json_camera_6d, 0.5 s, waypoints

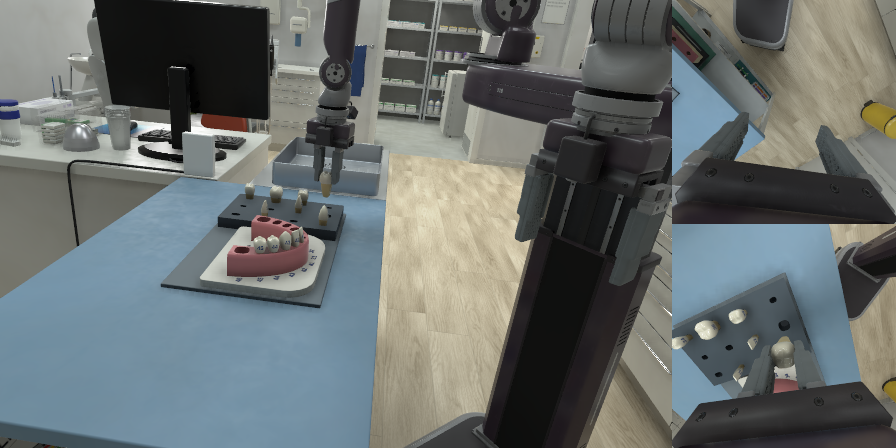R -20 -106 1047, -8 92 39, 94 20 -27, 29. L 241 24 480, -8 92 39, 56 36 -75, 94. Base. Camera 439, 8 -92 -39
{"right": {"position": [-0.020, -0.106, 1.047], "rotation": [0.326, -0.345, 0.880, 0.942, 0.201, -0.270], "gripper": 0.029}, "left": {"position": [0.241, 0.024, 0.480], "rotation": [0.825, -0.160, 0.542, 0.560, 0.361, -0.746], "gripper": 0.094}, "base": [0.000, 0.000, 0.000]}

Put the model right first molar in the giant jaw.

{"right": {"position": [-0.054, -0.103, 0.974], "rotation": [0.644, -0.256, 0.721, 0.761, 0.305, -0.572], "gripper": 0.019}, "left": {"position": [0.240, 0.025, 0.479], "rotation": [0.825, -0.159, 0.543, 0.560, 0.362, -0.745], "gripper": 0.094}, "base": [0.000, 0.000, 0.000]}
